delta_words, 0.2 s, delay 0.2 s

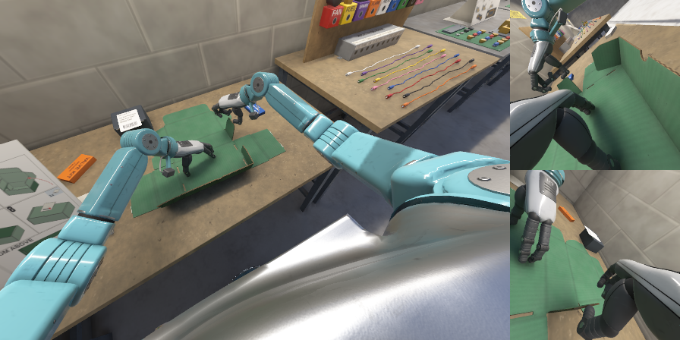R -108 450 543, -18 97 14, -94 -21 27, 26, tips 18 19 106, 16 77 107, 6 44 74. L -202 507 368, 1 100 3, -67 3 -74, 96, tips 15 9 123, 21 -106 124, 4 -105 126. Base. Head -28 56. Camera 523, 0 83 56, 100 0 0

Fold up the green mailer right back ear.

R left 49 down 20 near 27 tipnear 1 ccw 4 tipright 1 open 3t503497500i500500500m500500500 L left 3 down 19 near 5 tipnear 2 close 1t502499501i500500500m500503502 B500500500
